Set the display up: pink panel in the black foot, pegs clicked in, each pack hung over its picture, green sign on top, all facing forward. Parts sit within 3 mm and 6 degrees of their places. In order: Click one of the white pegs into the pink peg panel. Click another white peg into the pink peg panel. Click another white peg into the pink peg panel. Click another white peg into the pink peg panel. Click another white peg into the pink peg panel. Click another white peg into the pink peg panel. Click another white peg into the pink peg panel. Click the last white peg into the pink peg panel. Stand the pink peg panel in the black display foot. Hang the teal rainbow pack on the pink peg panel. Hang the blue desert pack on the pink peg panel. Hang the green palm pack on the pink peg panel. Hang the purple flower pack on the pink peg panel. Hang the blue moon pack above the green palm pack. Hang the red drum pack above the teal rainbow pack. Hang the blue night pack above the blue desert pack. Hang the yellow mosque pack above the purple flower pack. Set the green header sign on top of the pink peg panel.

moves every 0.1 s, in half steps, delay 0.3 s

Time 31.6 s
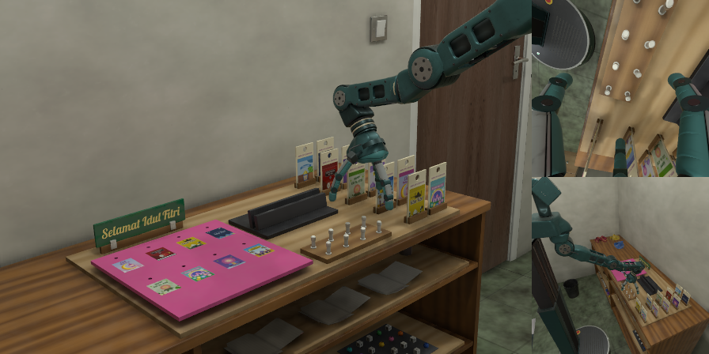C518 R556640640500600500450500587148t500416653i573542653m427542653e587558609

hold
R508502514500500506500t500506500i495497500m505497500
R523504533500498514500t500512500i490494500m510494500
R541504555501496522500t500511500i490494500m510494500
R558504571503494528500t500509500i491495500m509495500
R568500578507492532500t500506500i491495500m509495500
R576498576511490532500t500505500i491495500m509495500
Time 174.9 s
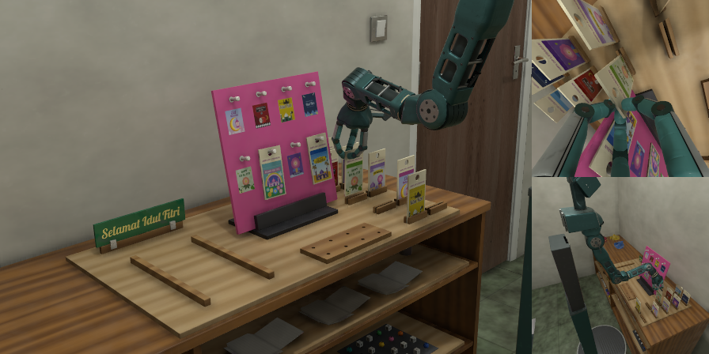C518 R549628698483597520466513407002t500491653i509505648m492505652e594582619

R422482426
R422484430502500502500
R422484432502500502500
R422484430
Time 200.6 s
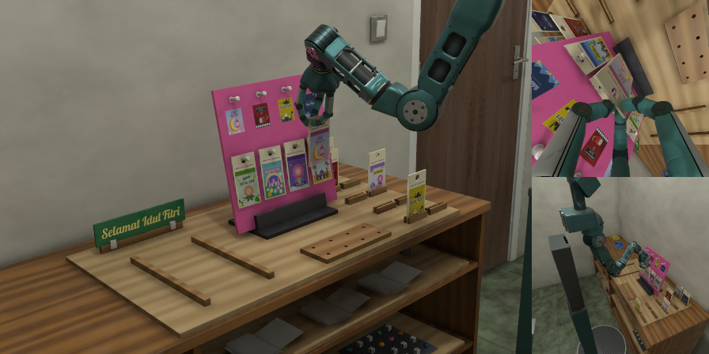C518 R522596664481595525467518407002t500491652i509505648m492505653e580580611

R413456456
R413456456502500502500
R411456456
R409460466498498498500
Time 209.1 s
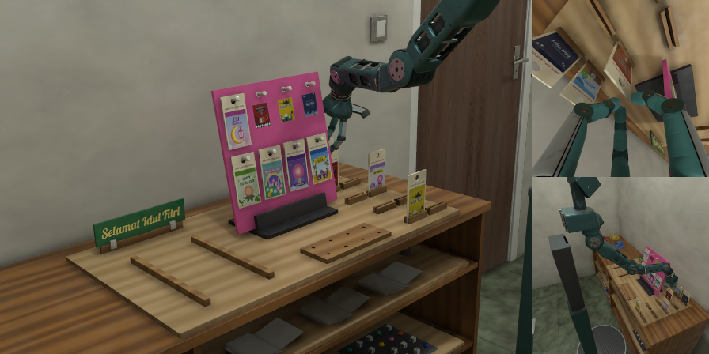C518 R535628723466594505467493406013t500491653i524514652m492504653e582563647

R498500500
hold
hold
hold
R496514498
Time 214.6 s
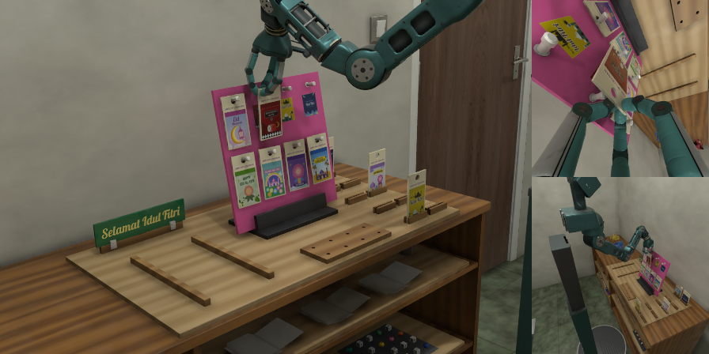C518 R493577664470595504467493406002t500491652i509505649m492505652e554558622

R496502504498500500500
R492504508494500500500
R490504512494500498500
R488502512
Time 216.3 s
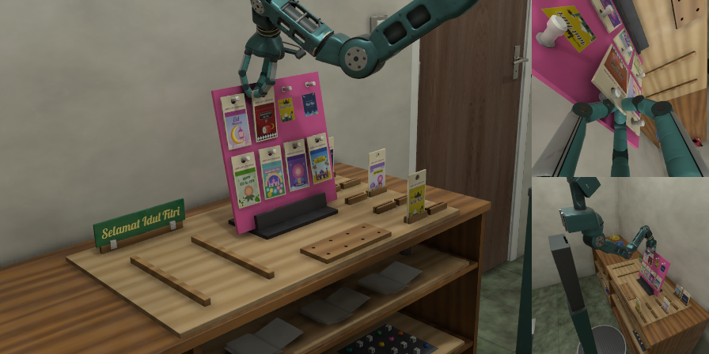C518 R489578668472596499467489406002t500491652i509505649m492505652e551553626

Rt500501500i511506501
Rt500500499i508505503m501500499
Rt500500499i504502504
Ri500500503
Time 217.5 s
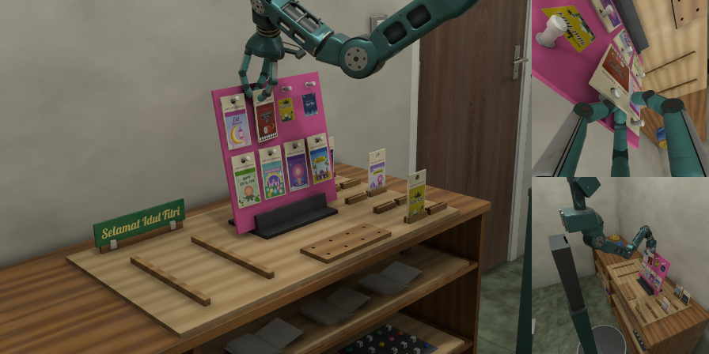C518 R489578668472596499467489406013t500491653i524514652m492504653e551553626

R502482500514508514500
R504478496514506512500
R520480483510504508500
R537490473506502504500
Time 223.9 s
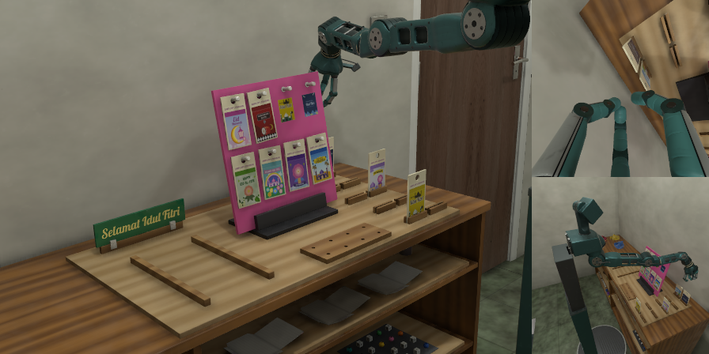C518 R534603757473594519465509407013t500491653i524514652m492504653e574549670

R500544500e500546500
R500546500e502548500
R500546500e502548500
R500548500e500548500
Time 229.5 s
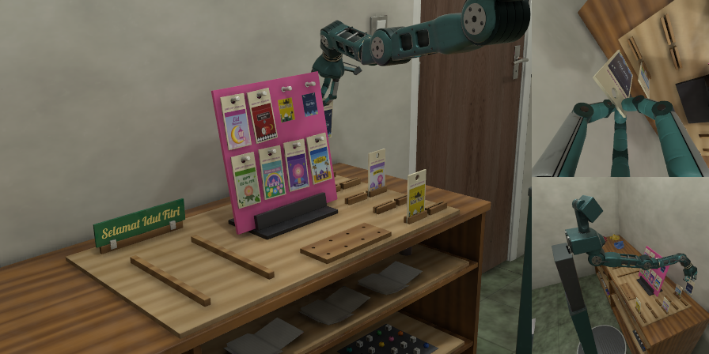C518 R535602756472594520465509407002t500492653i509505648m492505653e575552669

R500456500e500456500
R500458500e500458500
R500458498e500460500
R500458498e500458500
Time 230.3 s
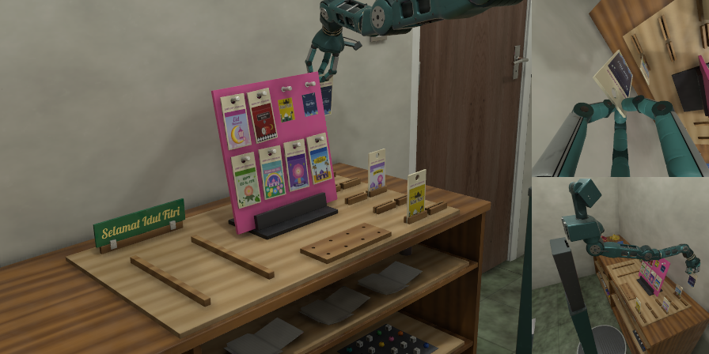C518 R535584756472594520465509407002t500492653i509505648m492505653e575534669

R500486500e500480500
R500494500
hold
hold
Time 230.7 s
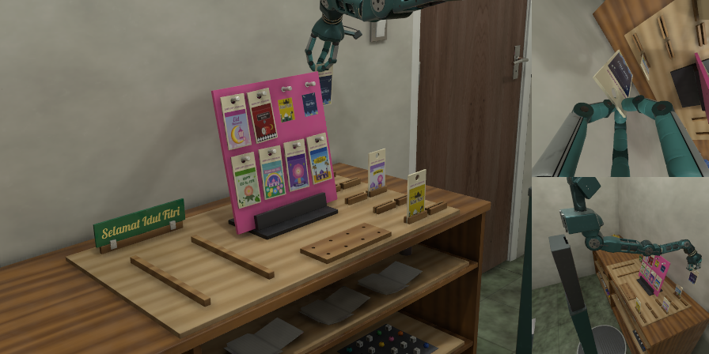C518 R535577756472594520465509407002t500492653i509505648m492505653e575525669

hold
R506498484
R513498466
R517502454500502498500
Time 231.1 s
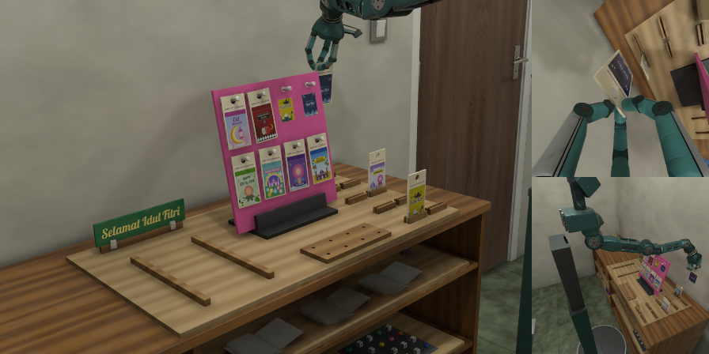C518 R535576756472594520465509407002t500492653i509505648m492505653e575524669

R519500447
R524504429500500500500
R530506413
R533508403500498500500
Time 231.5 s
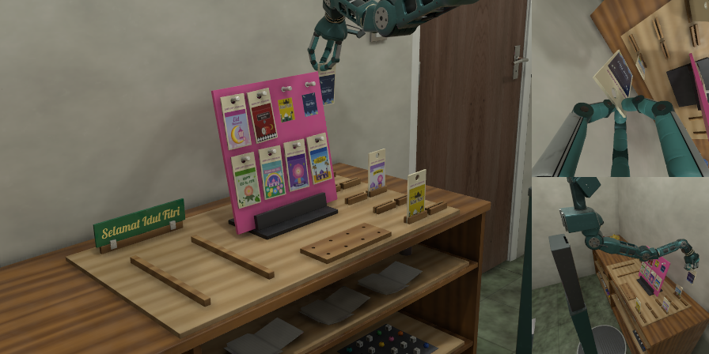C518 R537576750472594520465510407002t500492653i509505648m492505653e576537665

R535506401
R535506401
R533506403500500498500
R529508403
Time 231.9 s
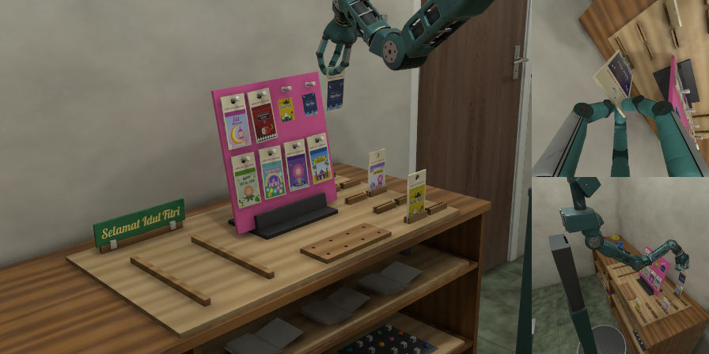C518 R542577733472594521465510407002t500492653i509505648m492504653e580556653

R517506404500498498500
R494500406500498500500
R464494413500498500500
R436490430
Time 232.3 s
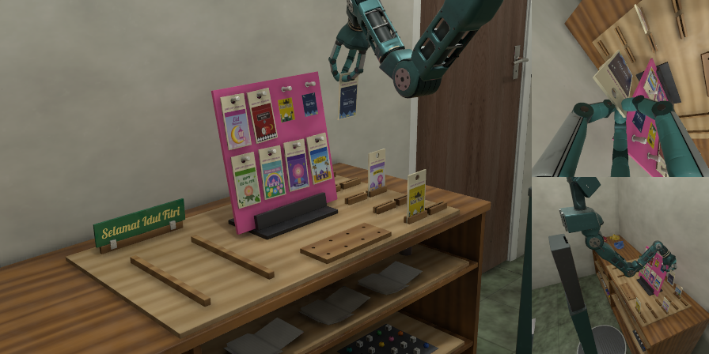C518 R549578712472594522465511407002t500492653i509505648m492505653e585570640

R417488448
R409490470494500494500
R418494490490498490500
R444498507488498488500
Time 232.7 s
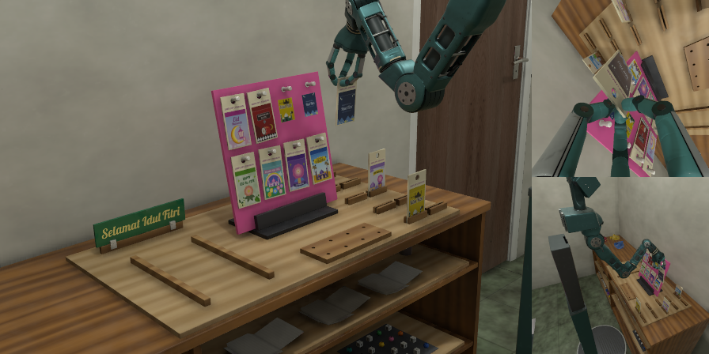C518 R543578694472593522466512407002t500492653i509505648m492505653e582574630

R470500517490500490500
R490500512494500494500
hold
hold
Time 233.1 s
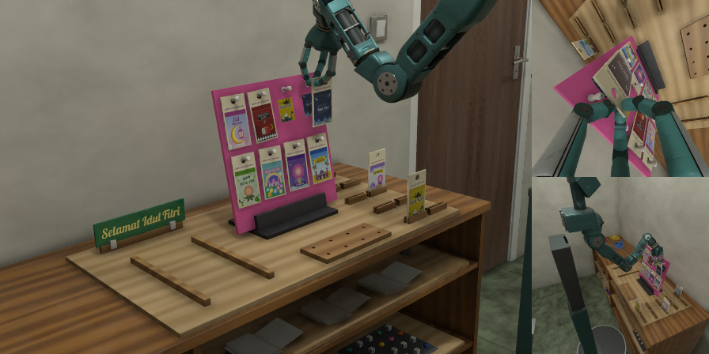C518 R527576690478596516467509406002t500492653i509505648m492505653e571567632

R500498498500500502500
hold
hold
R498506506500500504500
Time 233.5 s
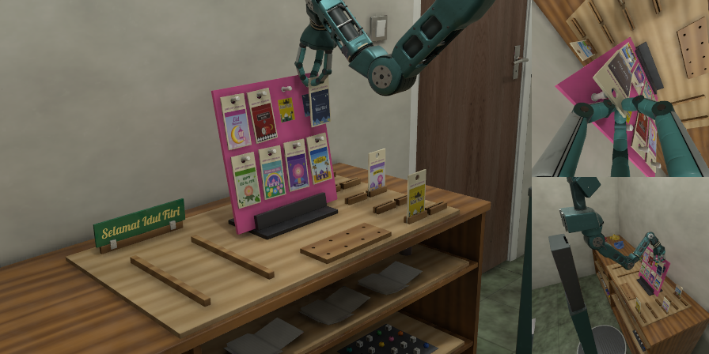C518 R526577692481597514468507406002t500492653i509505648m492505653e569565634

R496508508498500506500
R492508510
R490504514498500500500
R488504514498500498500
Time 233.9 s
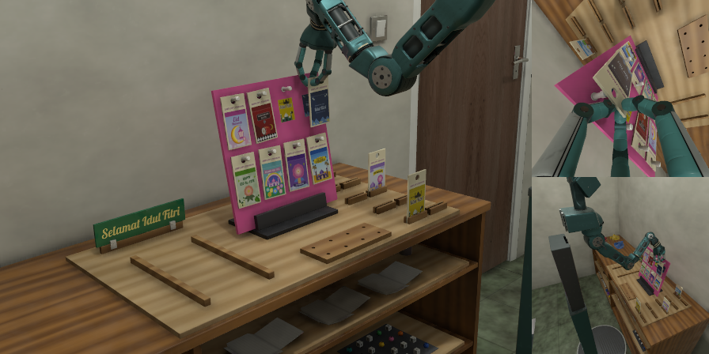C518 R525577692480597514468506406002t500492653i509505648m492505653e569565634

R488504514498500496500
R488504512498500496500
R492502508498500498500
R496502504
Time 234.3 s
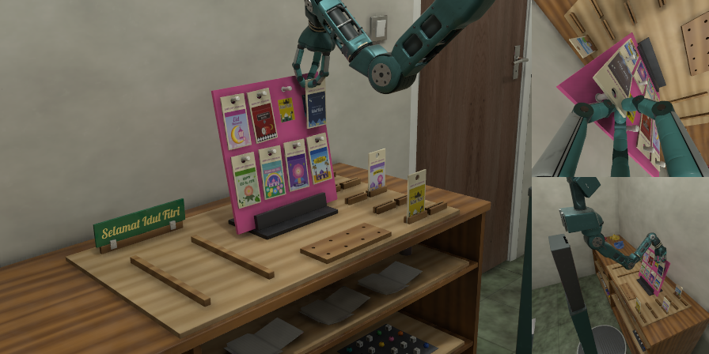C518 R523578695478597512467504406002t500492653i509505648m492505653e569564636

hold
hold
hold
hold
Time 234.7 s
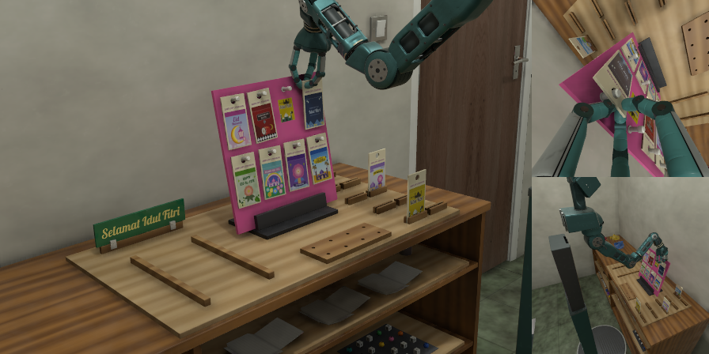C518 R522579697480597510468503405002t500492653i509505648m492505653e567562637

Rt500501500i501501498m501500500
Ri508505499m501499499
Ri508505499m502499499
Ri508505498
Ri511506501m501500500
Rt500500499i508505504
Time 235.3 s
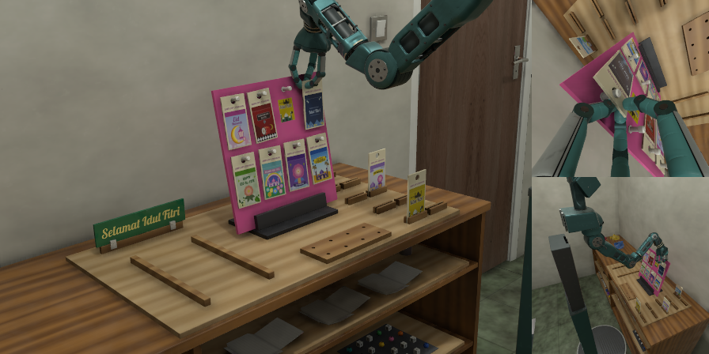C518 R522579697480597510468503405005t500491653i512507647m492505653e567562637

Ri503502505
hold
Ri499499502
Rt500501500
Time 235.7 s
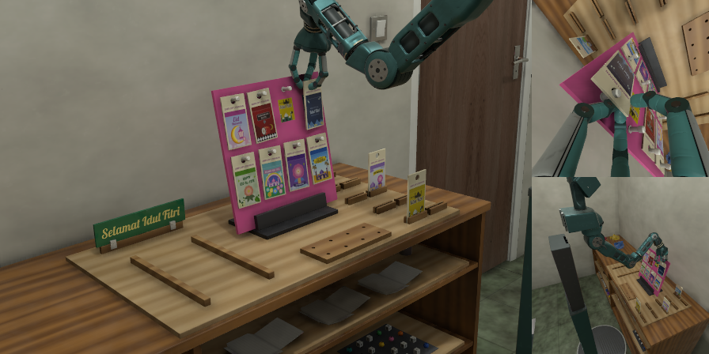C518 R522579697480597510468503405013t500492653i523514648m492504653e567562637

Ri500500501
hold
hold
R500496500502502502500
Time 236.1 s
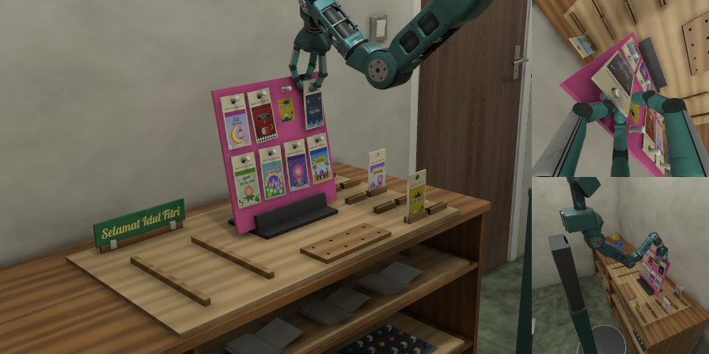C518 R522579697480597510468503405013t500491652i524514652m492504653e567562637

R500490500506504506500
R500484500512506510500
R500480500514506512500
R504476496514504512500
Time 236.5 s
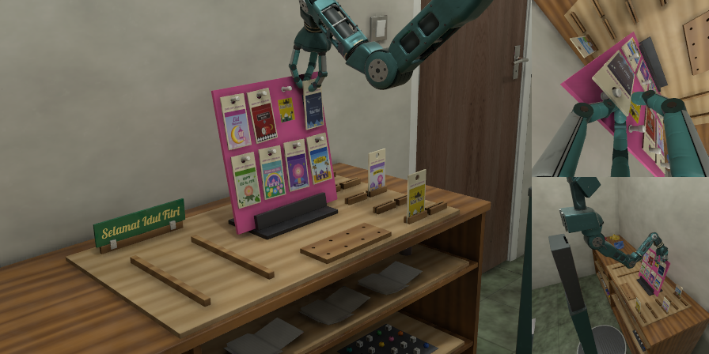C518 R522578697479597512467504406013t500491653i524514652m492504653e567562637

R510472490512502512500
R522480483508502508500
R537496477
R544518481
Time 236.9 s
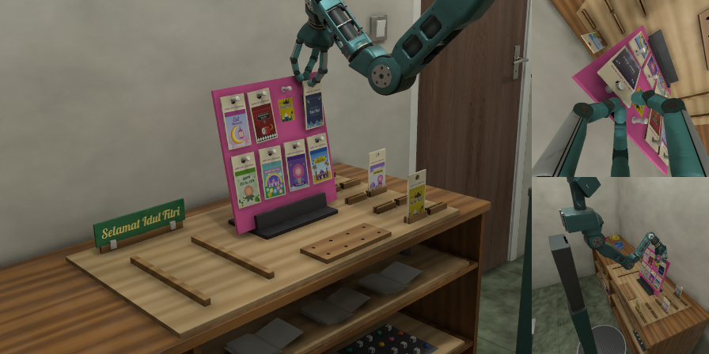C518 R522574696472593522463511408013t500491653i524514652m492504653e569564635

R538536493
R524548505
R508554514498500498500
R495544520
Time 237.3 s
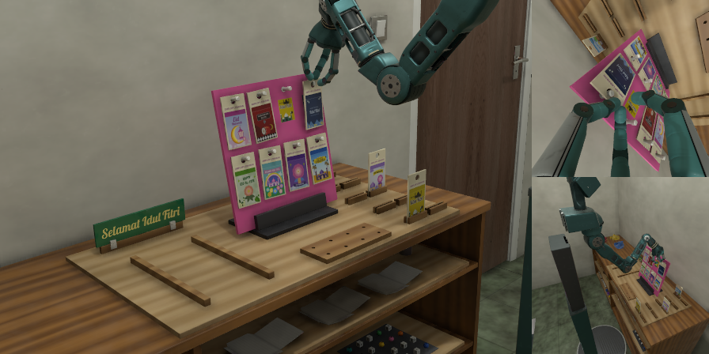C518 R529574693469592525462512408013t500491653i524514652m492504653e573570631

R485528522
R481512521
R484504518
R490502512
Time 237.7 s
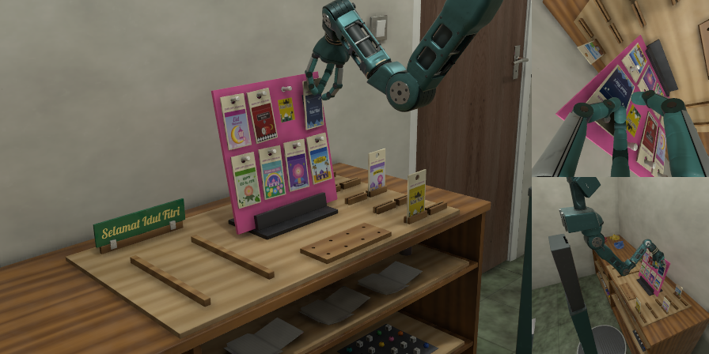C518 R531584695470592524462512408013t500491653i524514652m492504653e578573629

R496500504
R516496482
R543494455498500500500
R565506442496498498500
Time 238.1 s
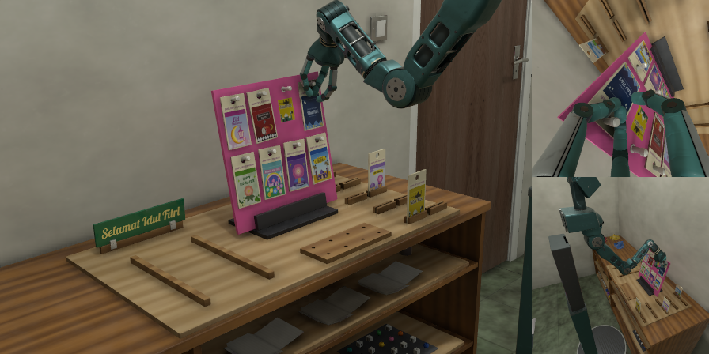C518 R528585699470592524462512408013t500491653i524514652m493504653e577572631

R579528444494498498500
R585548452492498498500
R585558458492498498500
R581562462490498496500
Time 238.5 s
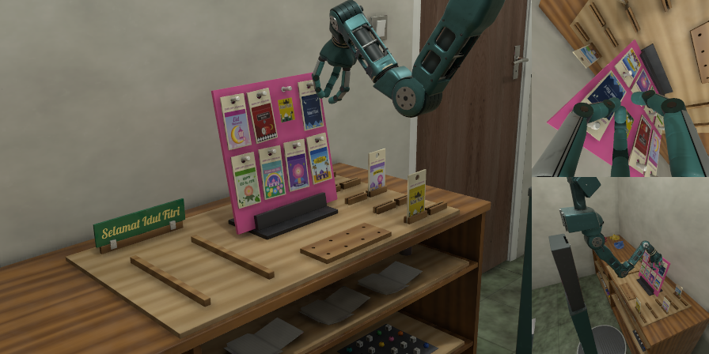C518 R535585692470593523462511408013t500491653i524514652m492504653e582576626

R581562462490498496500
R581562462490498496500
R581562460490498496500
R581562460492498496500
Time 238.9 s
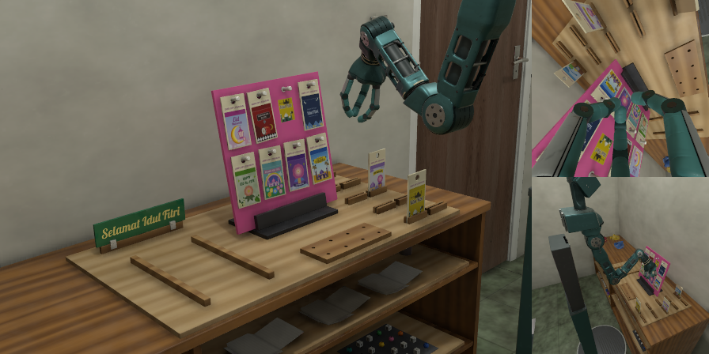C518 R555598681472595516464505407013t500491653i524514652m492504653e596584615

R581562462492498498500
R579562462492498498500
R575564462492498496500
R555560467494500496500
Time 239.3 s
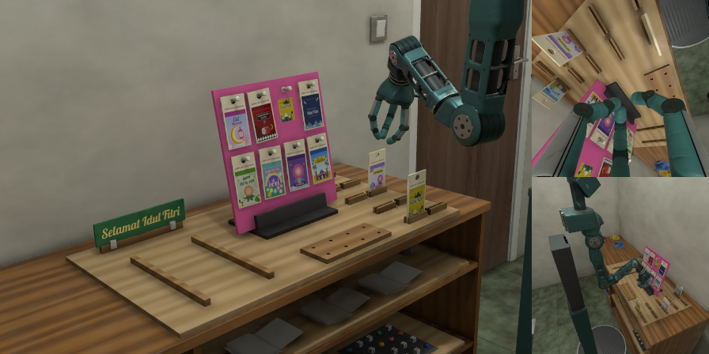C518 R572612672473596509465499406013t500491653i524514652m492504653e609588601

R523554473496500498500
R504538484
R498518494
hold
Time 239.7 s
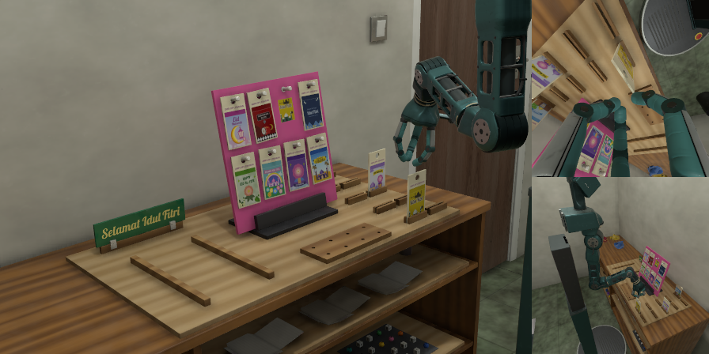C518 R586625664475597504466495406013t500491653i524514652m492504653e616587587

hold
R500502500
R502516500
R502530498
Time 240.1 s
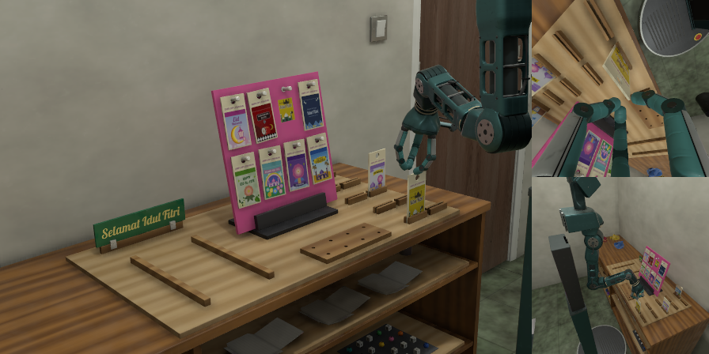C518 R586628663475597504466495406013t500491653i524514652m492504653e617587584

R504532496
R504528494
R504516496
hold
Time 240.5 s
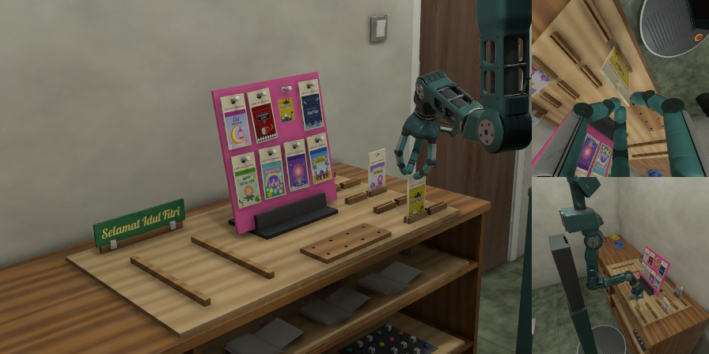C518 R586632662475597503466494406013t500491653i524514652m492504653e617587583

hold
hold
Ri492495502
Ri485492495
Ri484491494
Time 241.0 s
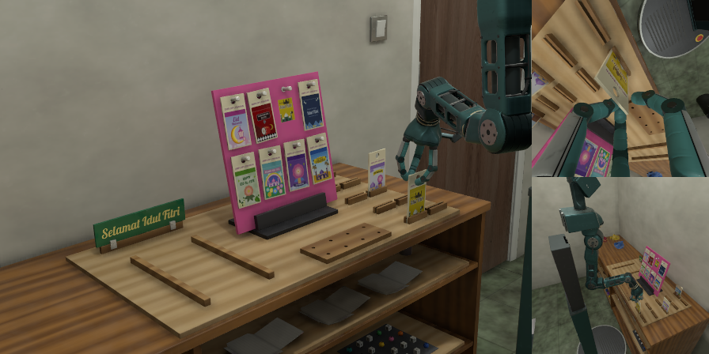C518 R587635662475597504466495406013t500491653i524514652m492504653e618587582

Ri483490491
Ri485492492
Ri484491490
Ri484491488m502499498
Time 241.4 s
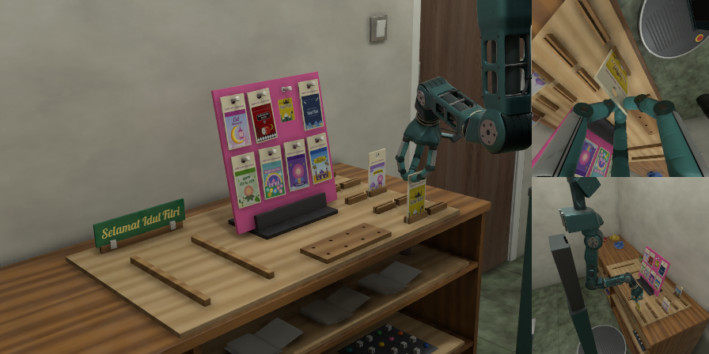C518 R586635662475597504466495406004t500491653i511507649m492504653e618587582

Rt500503499
Rm503498498
Rt500504498m504498497
Rt500505498m505497498
hold
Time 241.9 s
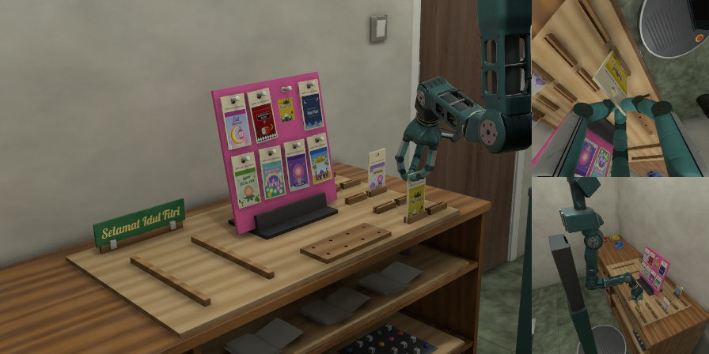C518 R586635662475597504466495406003t500491653i509505648m492505653e618587582

R498494500
R492466502
R480436505
R454428507502500502500
R428434510504500504500
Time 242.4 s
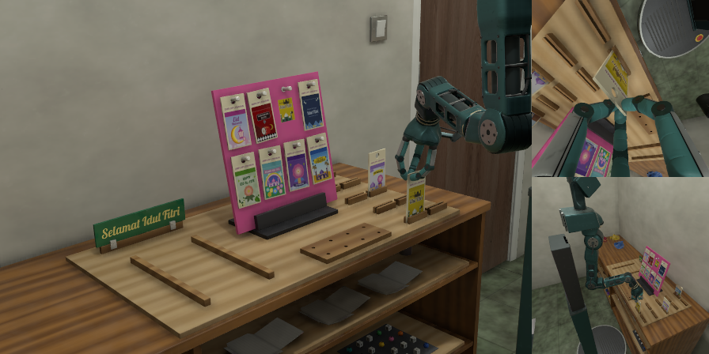C518 R586634662475597503466495406002t500491653i509505648m492505653e618587582

R414438512504498504500
R412438512504498502500
R414440512504500502500
R414440512504500504500
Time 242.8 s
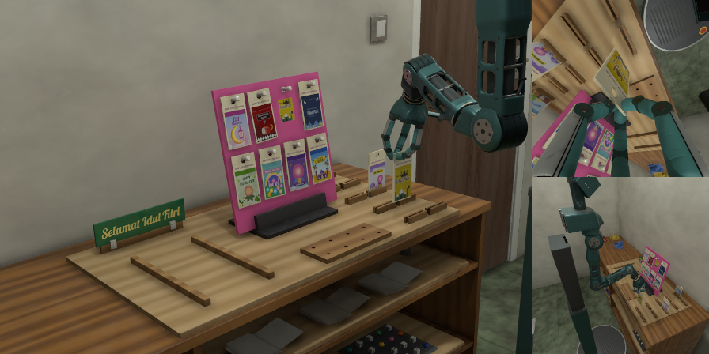C518 R575619664473596506466497406002t500491653i509505648m492505653e616588589

R414440510504500504500
R414438510504500504500
R414438510504500504500
R416438512504498504500
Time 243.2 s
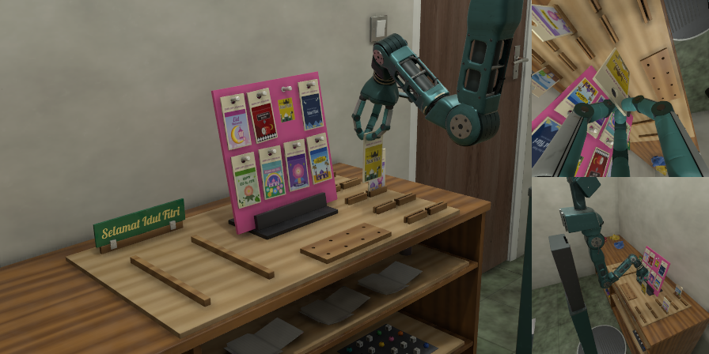C518 R557606667472595509467499406002t500491653i509505648m492505653e606587602

R416438512504498504500
R414438512504500504500
R414440512504500504500
R414440512504500502500
